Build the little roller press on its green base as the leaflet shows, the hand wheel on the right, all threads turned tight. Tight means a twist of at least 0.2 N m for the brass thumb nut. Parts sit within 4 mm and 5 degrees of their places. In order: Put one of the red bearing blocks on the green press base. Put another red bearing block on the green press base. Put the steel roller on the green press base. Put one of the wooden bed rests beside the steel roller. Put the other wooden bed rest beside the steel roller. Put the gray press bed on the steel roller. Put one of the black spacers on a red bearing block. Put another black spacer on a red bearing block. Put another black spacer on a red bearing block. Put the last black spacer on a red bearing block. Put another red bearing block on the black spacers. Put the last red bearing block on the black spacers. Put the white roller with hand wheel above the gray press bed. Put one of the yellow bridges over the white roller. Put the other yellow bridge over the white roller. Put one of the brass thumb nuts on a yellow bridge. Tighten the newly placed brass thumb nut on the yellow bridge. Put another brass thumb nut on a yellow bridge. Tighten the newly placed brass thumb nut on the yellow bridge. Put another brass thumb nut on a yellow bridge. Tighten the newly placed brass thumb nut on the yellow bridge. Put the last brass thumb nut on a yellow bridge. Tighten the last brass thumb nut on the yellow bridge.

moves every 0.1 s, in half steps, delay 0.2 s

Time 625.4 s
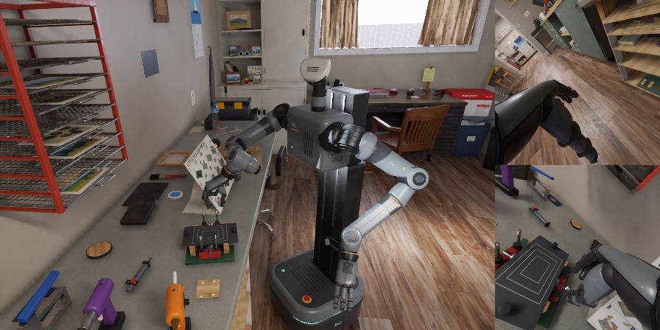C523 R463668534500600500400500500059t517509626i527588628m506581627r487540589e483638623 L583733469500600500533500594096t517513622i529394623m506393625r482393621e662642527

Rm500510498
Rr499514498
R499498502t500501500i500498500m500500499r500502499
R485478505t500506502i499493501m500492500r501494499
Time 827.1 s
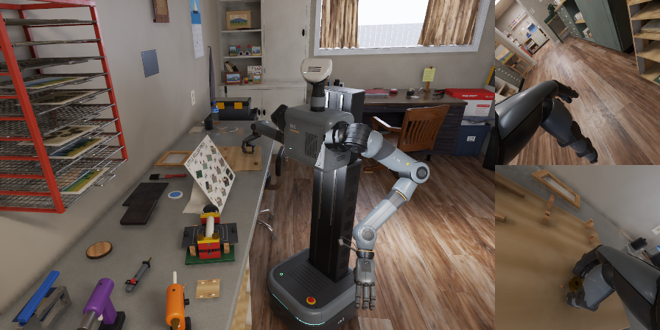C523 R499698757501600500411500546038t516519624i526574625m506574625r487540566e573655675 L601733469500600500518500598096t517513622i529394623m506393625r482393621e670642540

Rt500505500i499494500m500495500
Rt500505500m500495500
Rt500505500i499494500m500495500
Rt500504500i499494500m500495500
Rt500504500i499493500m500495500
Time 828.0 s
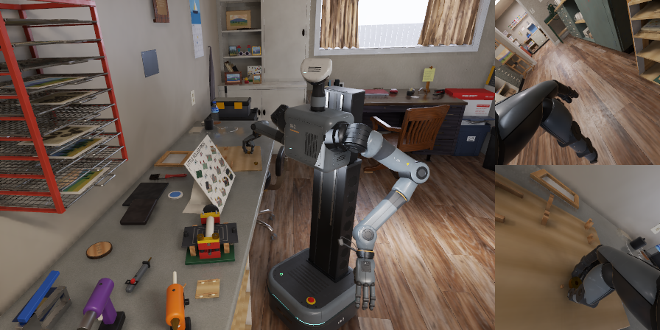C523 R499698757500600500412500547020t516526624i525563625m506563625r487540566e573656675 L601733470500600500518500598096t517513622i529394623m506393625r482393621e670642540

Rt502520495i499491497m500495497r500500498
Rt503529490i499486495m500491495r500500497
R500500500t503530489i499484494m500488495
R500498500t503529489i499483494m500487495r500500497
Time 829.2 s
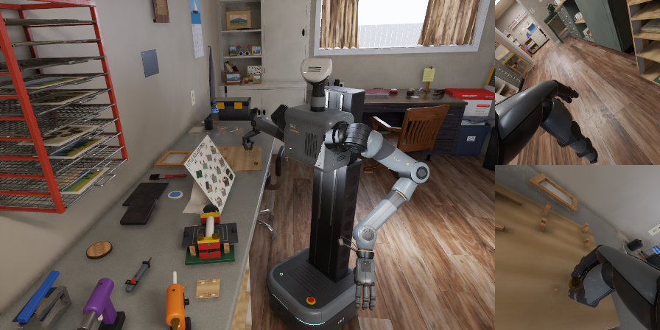C523 R499689757501600500412500547017t516529623i525562625m506561624r487541558e575653677 L601733470500600500518500598096t517513622i529394623m506393625r482393621e670642540

hold
hold
R485474493
R468446483500498500500
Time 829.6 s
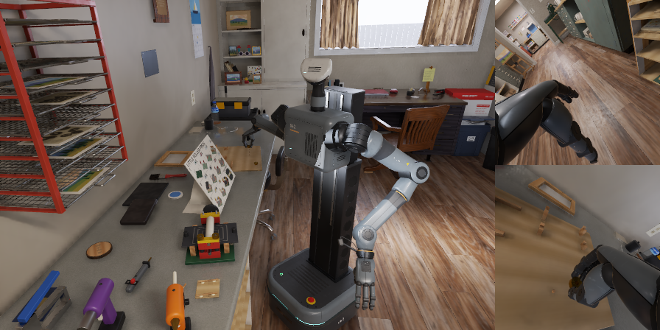C523 R499687757501600500412500547017t516529623i525563625m506561624r487542557e575653677 L601733470500600500518500598096t517513622i529394623m506393625r482393621e670642540

R449428469500496500500t503526491i499484495r500501499
R434426455500494500500
R422426443500486500500t504528490i499483494m500488495
R418430436500478500500t504529489m500488494e461488530
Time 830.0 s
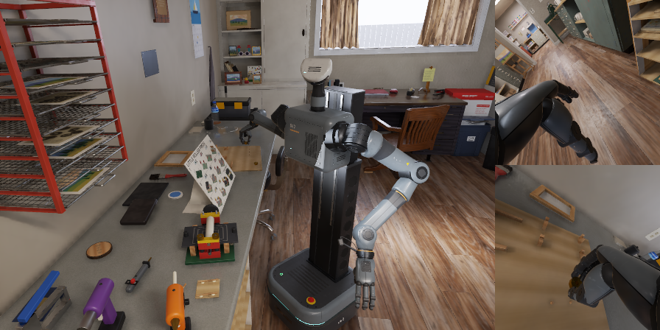C523 R491675752500600501411500545017t516529624i525562625m506561624r486543557e572650681 L601733470500600500518500598096t517513622i529394623m506393625r482393621e670642540

R416436430500472500500
R417440426500472500500
R419444422500472500500
R417450417498472499500
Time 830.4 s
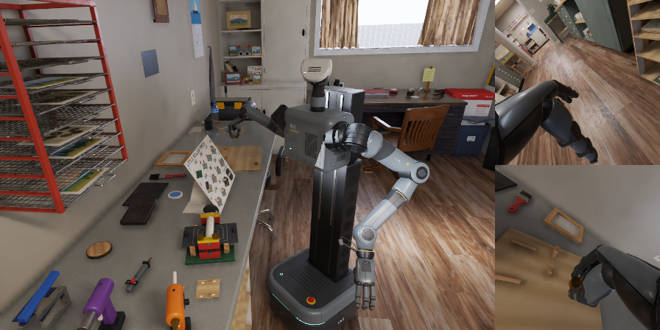C523 R473660738501600501404500529016t516529623i525562625m506561624r486543556e563647688 L601733470500600500518500598096t517513622i529394623m506393625r482393621e670642540

R419456413498472499500
R421458410500472500500
R424462406500472500500
R425468405500472500500
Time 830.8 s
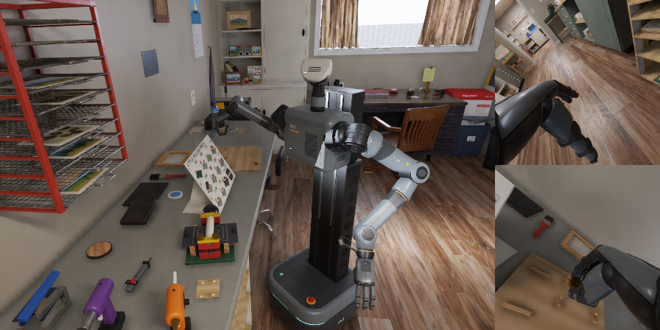C523 R452648716501600501400501506016t516529623i525562625m506561624r486543556e551643693 L601733470500600500518500598096t517513622i529394623m506393625r482393621e670642540

R427472401500472500500
R429474398500474500500
R433478396498474499500
R436482393498472499500
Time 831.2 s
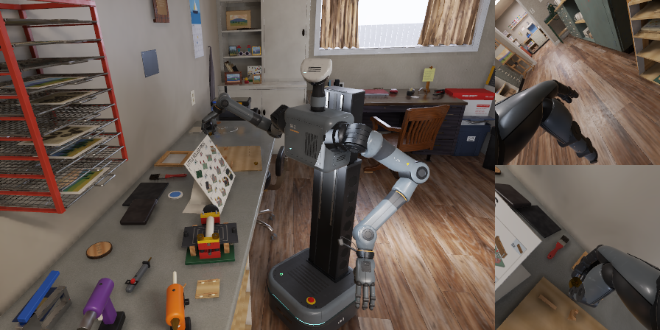C523 R436642695502600502401502485016t516529623i525562625m506561624r486543556e536638695 L601733470500600500518500598096t517513622i529394623m506393625r482393621e670642540

R438486390499472502500e435472495
R441488389499474502500e436468494
R445492387499474502500
R449496384497472501500
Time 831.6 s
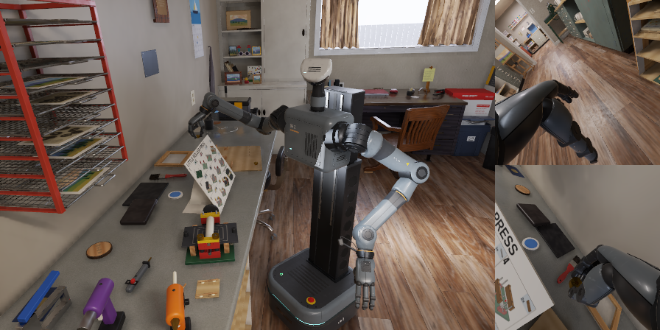C523 R423639674502600502406503467016t516529623i525562625m506561624r486543556e520631695 L601733470500600500518500598096t517513622i529394623m506393625r482393621e670642540

R454500380497472501500
R458502381499474502500
R464506379499474502500
R467508377497472501500
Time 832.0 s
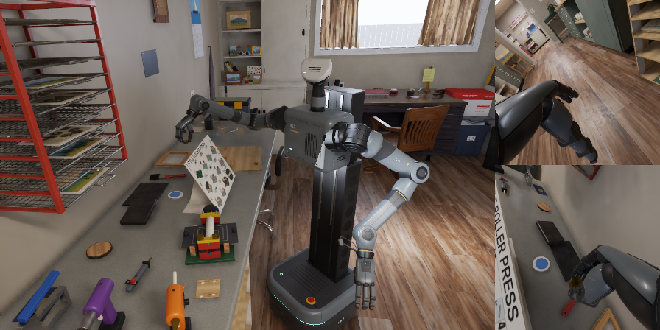C523 R411638645503600503416504446016t516529623i525562625m506561624r486543556e505624690 L601733470500600500518500598096t517513622i529394623m506393625r482393621e670642540

R474512374497472501500
R481514374496474502500
R488518373496474502500
R494520372496472502500
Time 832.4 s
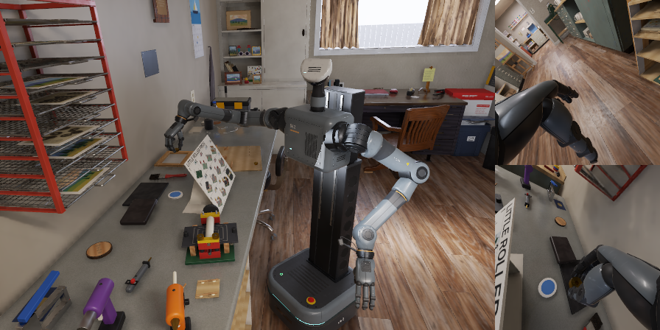C523 R405640622503600503427504432016t516529623i525562625m506561624r486543556e491618681 L601733470500600500518500598096t517513622i529394623m506393625r482393621e670642540

R504524371496472502500i499482493m500488495
R511526371497474501500
R522528373497474501500
R531530376496472502500
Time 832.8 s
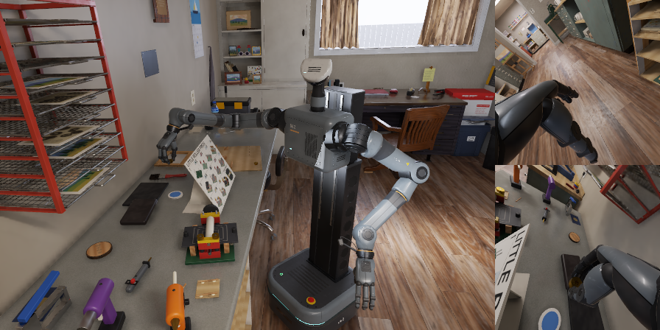C523 R404646591502600503444503417016t516529623i525562625m506561624r486543556e480622667 L601733470500600499518500598096t517513622i529394623m506393625r482393621e670642540

R542534381496472502500
R551534386497474501500
R558534393497474501500
R569536399497474501500
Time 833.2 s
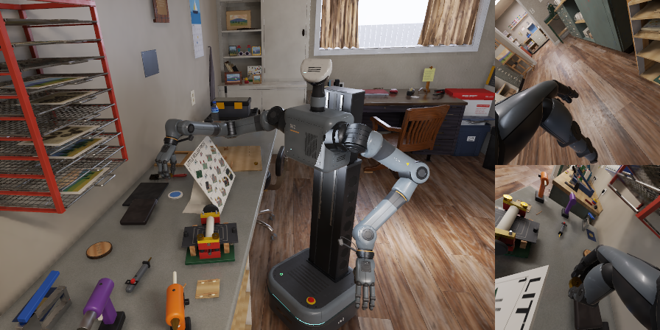C523 R411652568501600502460502409016t516529623i525562625m506561624r486543556e475628653 L601733470500600500518500598096t517513622i529394623m506393625r482393621e670642540

R580536408497474501500
R589534416499474502500
R596536427499478502500
R599536438497482501500
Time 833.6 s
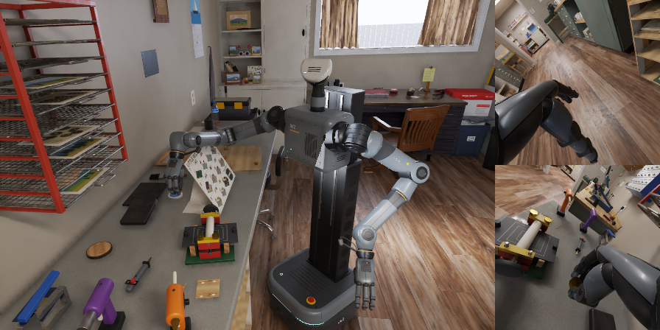C523 R426660546501600501478501402016t516529623i525562625m506561624r486543556e475634642 L601733470500600500518500598096t517513622i529394623m506393625r482393621e670642540

R588534455498490499500
R572532471e511518497
R541520487
R514506497
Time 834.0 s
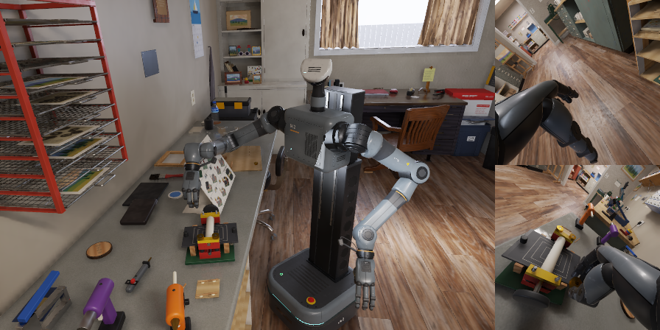C523 R446668534500600501489501401016t516529623i525562625m506561624r486543556e477640639 L601733469500600500518500598096t517513622i529394623m506393625r482393621e670642540

hold
hold
hold
R499502502
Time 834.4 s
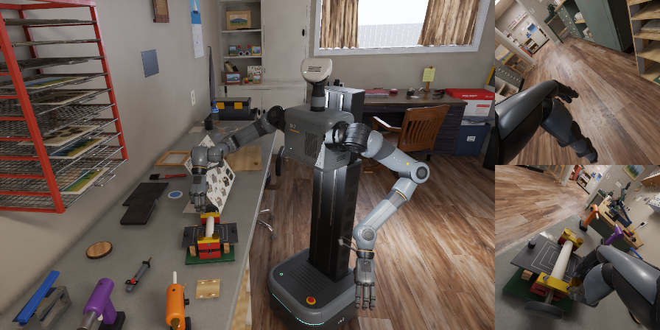C523 R449670533500600501489501401016t516529623i525562625m506561624r486543556e477640640 L601733469500600500518500598096t517513622i529394623m506393625r482393621e670642540

R501504503
R502506501
R500508500
R500508500
R500506500
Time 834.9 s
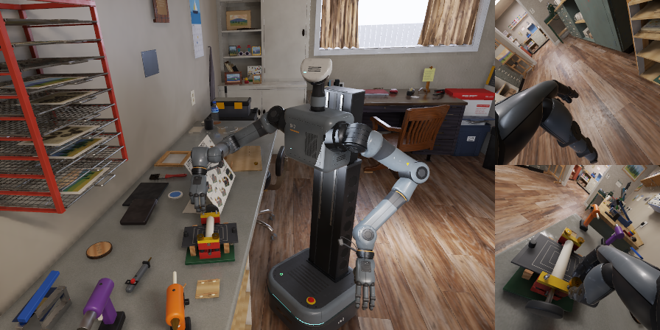C523 R449671533500600501489501401016t516529623i525562625m506561624r486543556e478641640 L601733470500600500518500598096t517513622i529394623m506393625r482393621e670642540

R500504500
R500506500
R500506500
R500508500
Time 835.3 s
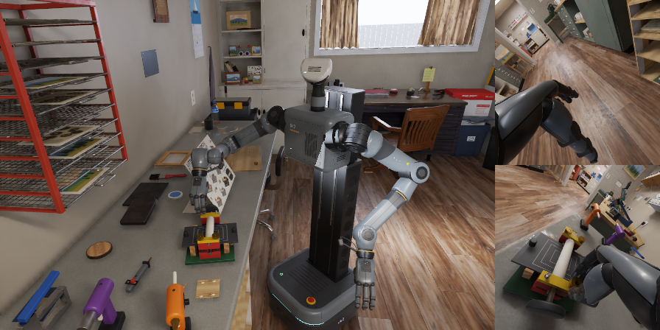C523 R449673533500600501489501401016t516529623i525562625m506561624r486543556e478641640 L601733470500600500518500598096t517513622i529394623m506393625r482393621e670642540

R500510500
R500508500
R502504501
hold
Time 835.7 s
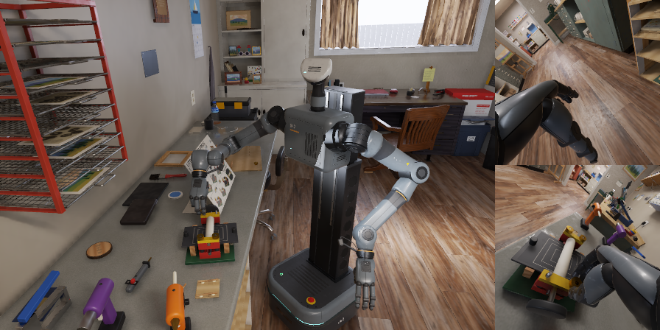C523 R449674533500600500489500401016t516529623i525562625m506561624r486543556e478642640 L601733470500600500518500598096t517513622i529394623m506393625r482393621e670642540

hold
R500500500
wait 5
Rt503515496i499491497m500494498
Rt500499500i500499500m500499500
Ri500501500m500501500
Rt500499500i500501500m500502500
Rt500499500i500502500m500502500
Rt500498500i500502500m500503500
Rt500494499i501508499m500508499r500499504
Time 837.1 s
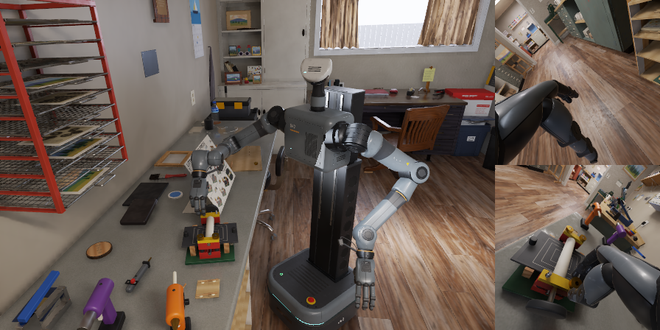C523 R449674533500600501489501401022t516526624i525565626m506563625r486543556e478642640 L601733470500600500518500598096t517513622i529394623m506393625r482393621e670642540

Rt500496499i501507499m500509499r500497506
Rt501499500i500504499m500505500r500498507
Rr500499506
R506500490r500500504
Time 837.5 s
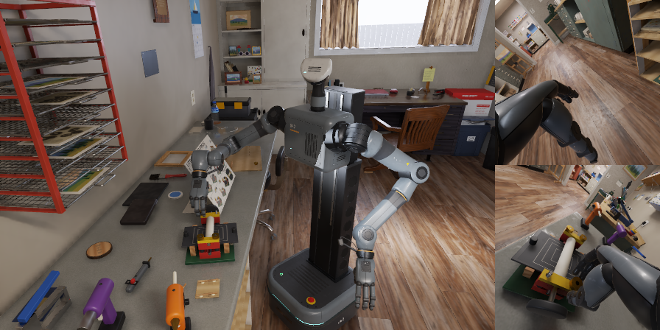C523 R449674533500600501489501401033t516522623i526571625m506572624r487540562e478642640 L601733470500600500518500598096t517513622i529394623m506393625r482393621e670642540

R517500473m500499500r500500503
R520500463
R512498461
R496498465t499506499
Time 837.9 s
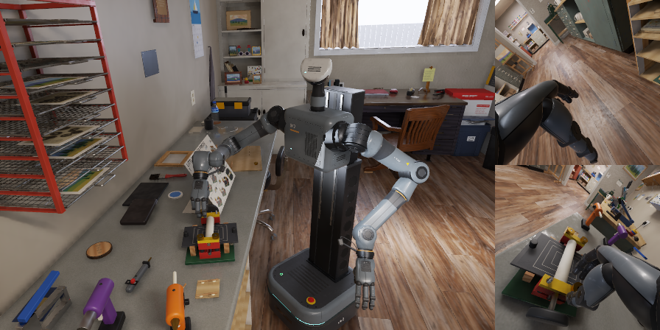C523 R452675529500600501489501401036t517518624i526571624m506571624r487540566e478643636 L601733470500600499518501598096t517513622i529394623m506393625r482393621e670642540

R478500470t499507499
R465500484499498502500t498507499
R460500501t496504499
R465502516t495501500
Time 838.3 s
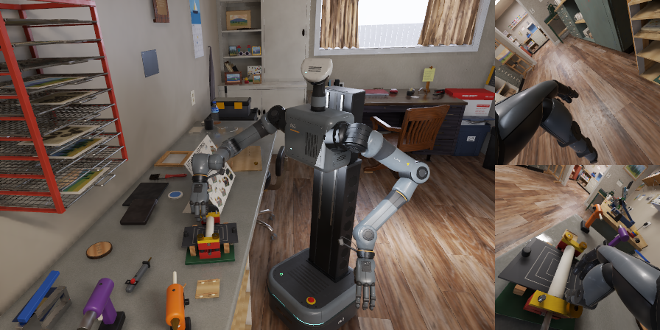C523 R450674522500600501489501401029t520526623i526571624m506571624r487540566e477642630 L601733469500600500518500598096t517513622i529394623m506393625r482393621e670642540

R475502529t495498500
R491502537t497495501
R509502536t498492501
R527502526t500490502
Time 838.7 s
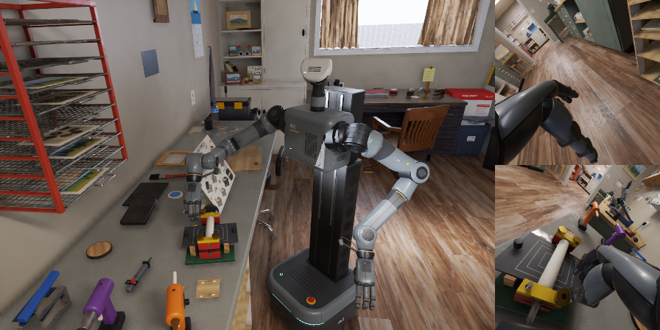C523 R444674527500600500489500401023t514531622i526571624m506571624r487540566e477641633 L601733469500600500518500598096t517513622i529394623m506393625r482393621e670642540

R539502510t503490502
R540500492
R533500476t507500500
R518500467t507505500
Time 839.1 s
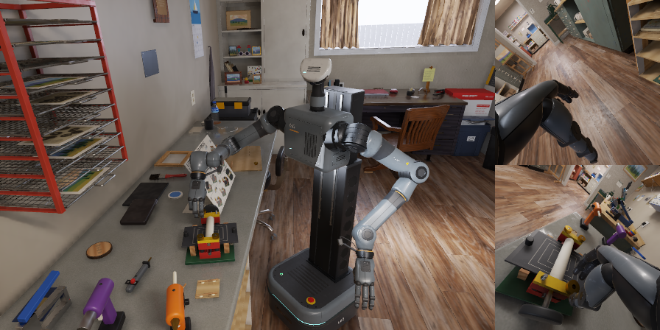C523 R450675530500600500489500401038t512516624i526571624m506571624r487540566e478642637 L600733470500600499518501598096t517513622i529394623m506393625r482393621e670642540

R499500464t505508499 L501500498
R481500470t502510499
R467498482t499510499 L500500500
R461498502t497508499 L497500501
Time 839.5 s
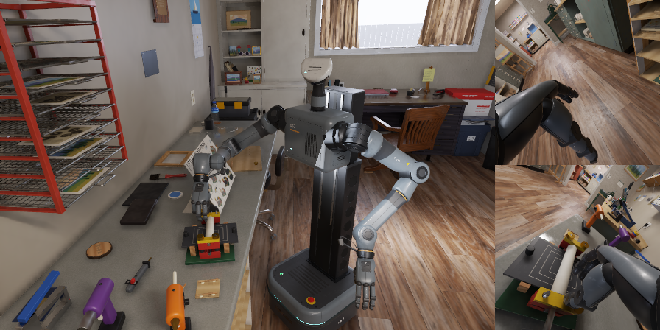C523 R451675523500600501489501401035t522519624i526571624m506571624r487540566e478643631 L601733469500600500518500598096t517513622i529394623m506393625r482393621e670642540

R462502519t496504500
R475502529t496499500
R491502537t496496501
R509502536t497492501
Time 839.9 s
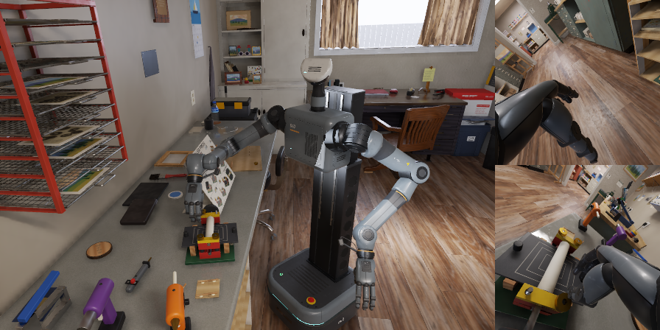C523 R445674525500600500490500401022t519532622i526571624m506571624r487540566e477641631 L601733469500600500518500598096t517513622i529394623m506393625r482393621e670642540

R527502528t499488502
R539502512t501486502
R545502492t505489502
R536500475t508496501
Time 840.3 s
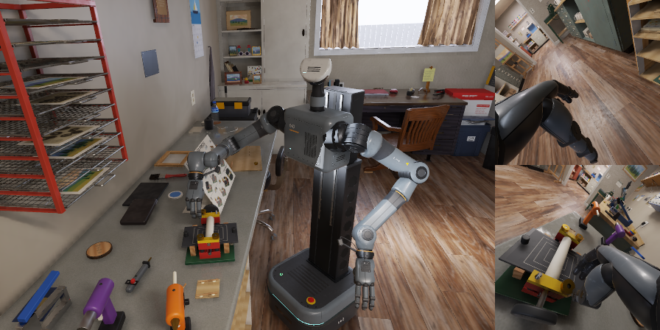C523 R448675531499600500489500401033t510521623i526571624m506571624r487540566e478642637 L600733470500600500518500598096t517513622i529394623m506393625r482393621e670642540

R519500465t507502501 L503502499
R499500464t505507500 L501502498
R481500470t503510500
R468500483t500511499
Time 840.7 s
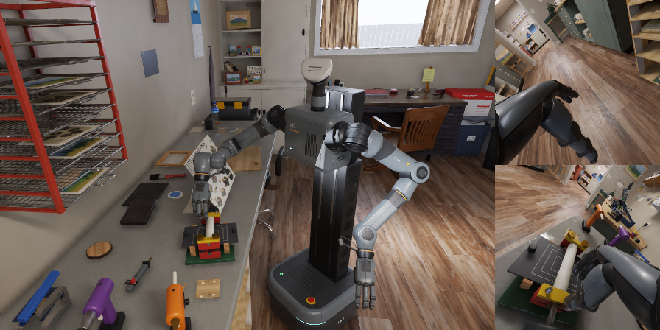C523 R452675525500600501489501401041t520513625i526571624m506571624r487540566e478643632 L601733470500600500518500598096t517513622i529394623m506393625r482393621e670642540

R460500501t497509499
R464502518
R474502531t494500500
R490502539t494496500 L497498501
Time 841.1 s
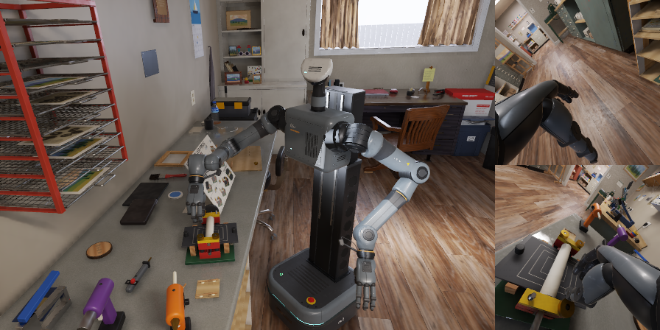C523 R446675524500600500490500401024t521531623i526571624m506571624r487540566e477641630 L601733469500600500518500598096t517513622i529394623m506393625r482393621e670642540

R508502537t495491501
R526504527t498487502
R538504514t501485503
R543502496501500498500t504487502
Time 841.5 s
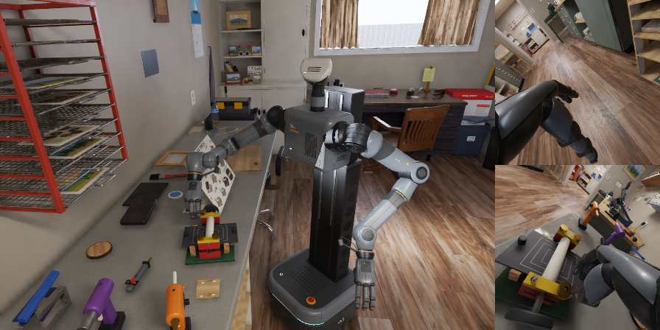C523 R446675530499600500489500401028t509526622i526571624m506571624r487540566e478642636 L600733469500600500518500598096t517513622i529394623m506393625r482393621e670642540

R538500476t507495501
R519498465t507501500 L503502499
R500500462t507506500 L503502499
R481500470t504510500
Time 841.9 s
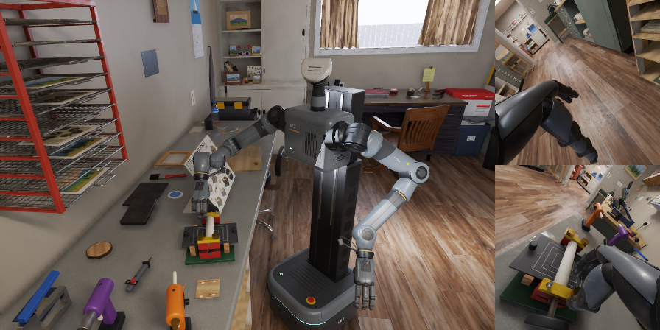C523 R452675526500600501489501401043t518512624i526571624m506571624r487540566e478643634 L601733470500600500518500598096t517513622i529394623m506393625r482393621e670642540

R468500483t500512499
R460500501t498511499 L497500501
R461500518
R474502531t495501500 L497498501
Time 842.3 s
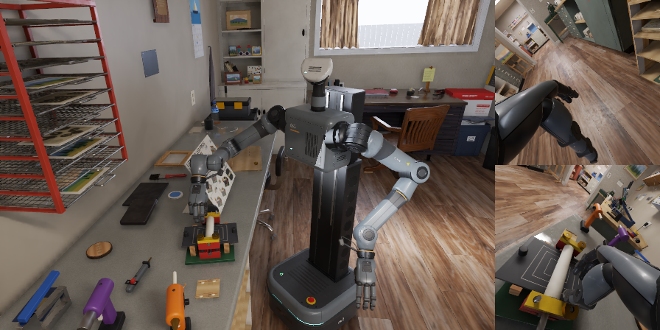C523 R448675522500600501489501401029t523525623i526571624m506571624r487540566e477642629 L601733469500600500518500598096t517513622i529394623m506393625r482393621e670642540

R490502539t494497501 L497498501
R509504536t494492502
R524504529t496487503
R537504516t499482503
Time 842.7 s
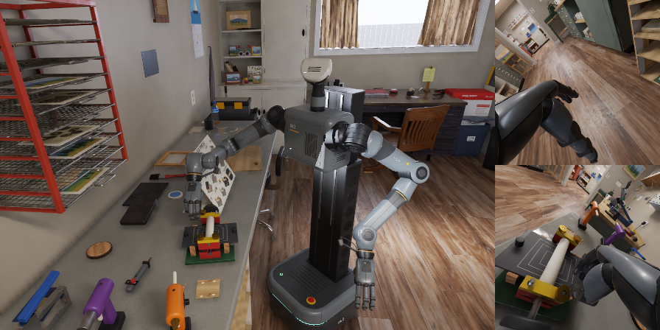C523 R445675528499600500489500401017t513537621i526571624m506571624r487540566e477642634 L600733469500600500518500598096t517513622i529394623m506393625r482393621e670642540

R545504499t501480503
R543508484t509480503 L504500500
R530510469t514490502
R505508461t512502501 L504502498
